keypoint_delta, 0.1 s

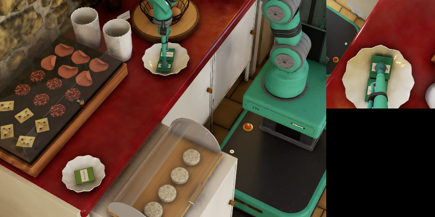R -76 1589 1538, -2 99 -15, -98 -5 -18, 0. Camera 1605, -4 77 64, 100 5 0

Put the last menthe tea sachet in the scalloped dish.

R500503500540501507461498492
